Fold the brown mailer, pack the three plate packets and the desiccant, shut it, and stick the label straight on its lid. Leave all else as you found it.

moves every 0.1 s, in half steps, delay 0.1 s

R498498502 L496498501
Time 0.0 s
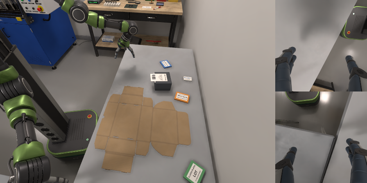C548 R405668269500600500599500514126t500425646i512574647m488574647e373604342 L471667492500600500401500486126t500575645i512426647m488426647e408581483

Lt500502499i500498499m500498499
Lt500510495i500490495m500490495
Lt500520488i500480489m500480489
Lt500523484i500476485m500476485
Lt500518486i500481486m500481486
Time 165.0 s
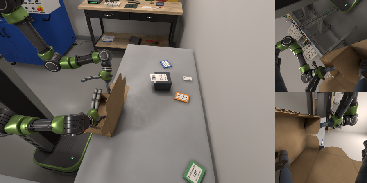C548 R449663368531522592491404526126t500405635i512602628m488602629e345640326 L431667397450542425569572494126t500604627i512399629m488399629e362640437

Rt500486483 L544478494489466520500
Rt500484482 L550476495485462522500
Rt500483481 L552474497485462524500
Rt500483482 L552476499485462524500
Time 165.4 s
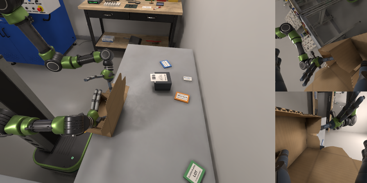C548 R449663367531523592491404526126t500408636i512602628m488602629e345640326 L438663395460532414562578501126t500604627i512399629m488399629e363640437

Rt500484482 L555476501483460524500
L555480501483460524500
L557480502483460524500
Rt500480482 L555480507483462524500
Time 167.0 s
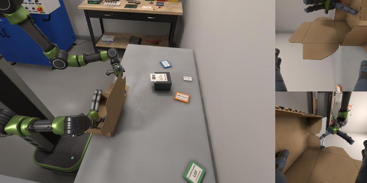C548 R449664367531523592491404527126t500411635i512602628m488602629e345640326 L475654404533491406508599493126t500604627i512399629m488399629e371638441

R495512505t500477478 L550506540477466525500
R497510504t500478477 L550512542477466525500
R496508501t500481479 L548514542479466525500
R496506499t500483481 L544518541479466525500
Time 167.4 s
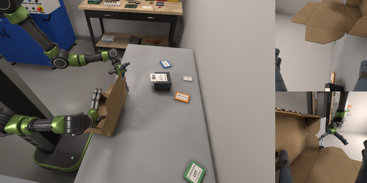C548 R449663368531522592491404526126t500405634i512602628m488602629e345640326 L483654411552486416496598481126t500604627i512399629m488399629e372638442

R496504499t500485483 L535524536481470521500
Rt500487484 L519532522486478516500
Rt500487484 L506538511
Rt500488485 L493534505497492504500
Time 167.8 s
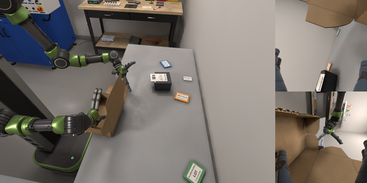C548 R449662368531521593491404525126t500403632i512602628m488602629e345640326 L489658417566484426489595471126t500604627i512399629m488399629e372638443

Rt500488486 L482526504500494502500
Rt500486486 L474514505500492500500
Rt500485484 L467508508500492500500
R496508497t500486484 L463506509500492500500t500503496
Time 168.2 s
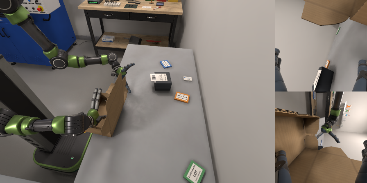C548 R449662368531521593491403524126t500403633i512602628m488602629e345640326 L487662418569484429490595469126t500600630i512399629m488399629e369639442

Rt500487485 L463504511500494500500t500505495
Rt500488485 L467504510502494500500t500506494
Rt500487484 L473504508t500507493
Rt500488485 L480504505t500508492
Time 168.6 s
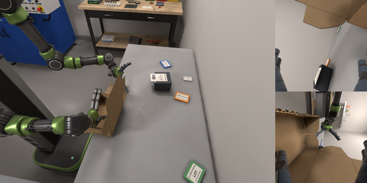C548 R449662368531521593491403524126t500403632i512602628m488602629e345640326 L482662419571484432491594468126t500599630i512399629m488399629e363640441

R498510498t500489486 L490502503502498502500t500509492
R498516498t500489486 L500492502t500510491
R498520498t500488487 L508484503
R498522498t500486485 L513478504t500509491
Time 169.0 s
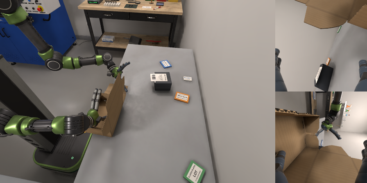C548 R449662368531521593492403524126t500403632i512602628m488602629e345640326 L482661420572483433492594468126t500601628i512399629m488399629e360640440

R498526498t500486484 L517476506t500508492
Rt500485483 L515482504t500503498
Rt500484482 Lt500501499
R499518506t500484482 Lt500498502
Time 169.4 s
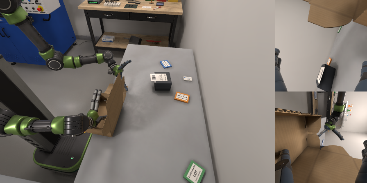C548 R449663367531523592492404526126t500408637i512602628m488602629e345640326 L483658421572485433491595469126t500606624i512399629m488399629e362640441

Rt500483482
Rt500482483 Lt500499501
Rt500480482
Rt500477478
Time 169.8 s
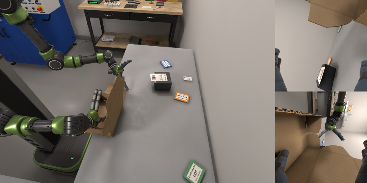C548 R449663367531523592492404527126t500409636i512602628m488602629e345640326 L484658421572485433491595469126t500604626i512399629m488399629e363640441

R499518504
Rt500480479
Rt500482480
Rt500484482 L502500498
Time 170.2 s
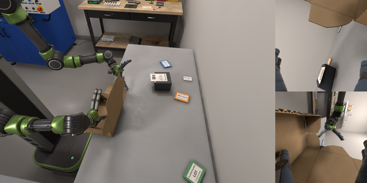C548 R449663368531523592492404527126t500408636i512602628m488602629e345640326 L484658421572485433491595469126t500604626i512399629m488399629e363640441

Rt500484482 L498500498500502500500t500494504i500506503m500506503
Rt500482480 L480498499504506497500t500487509i500513508m500513508
Rt500482482 L458496502509512495500t500488508i500513508m500513508
Rt500480481 L425492500517520490500t500489508i500512508m500512508
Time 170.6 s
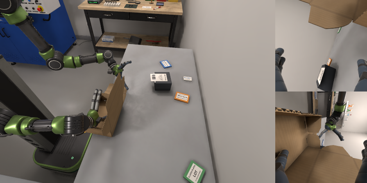C548 R449663367531523592492404527126t500408636i512602628m488602629e345640326 L482658420571485431491595470126t500595633i512408635m488408635e362640441

Rt500481479 L397490502522528487500t500488508i500512508m500512508
Rt500483482 L379488502526532484500t500488508i500511507m500511507
Rt500484482 L371488503528536482500t500488507i500511506m500511506
Rt500483481 L370490505530536482500t500488505i500511504m500511504
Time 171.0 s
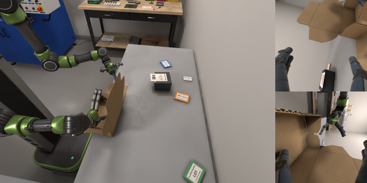C548 R449663368531523592492404527126t500408636i512602628m488602629e345640326 L466656421560489421495598483126t500581642i512421644m488421644e354641439

Rt500482483 L376492507530538482500t500488502i500510502m500510502
Rt500480481 L392500506530538482500t500488501i500513501m500513501
Rt500480479 L414508508530538482500t500489500i500512500m500512500
Rt500483481 L436516507530536482500t500489500i500511500m500511500
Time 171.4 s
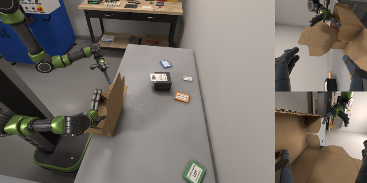C548 R449663368531523592491404526126t500408636i512602628m488602629e345640326 L446655421542498409503600500112t500565646i512436647m488436647e345642436

Rt500484482 L450520507530536482500t500489500i500511500m500511500
Rt500484482 L459524508530536482500t500489500i500511500m500511500
Rt500483481 L463524511530536482500t500489500i500510500m500510500
Rt500481483 L465526511530536482500t500496500i500503500m500503500
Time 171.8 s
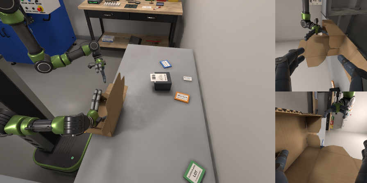C548 R449664368531523592492404527126t500410634i512602628m488602629e345640326 L438658422525510404514598514084t500552646i512450647m488450647e344642436

Rt500480483 L465524511530536482500t500486499i500510500m500510500
Rt500478479 L467526508530536482500t500498500i500502500m500502500
Rt500478477 L469530508528534482500t500488498i500511499m500511499
Rt500481480 L477542507526530484500t500504500i500498500m500498500
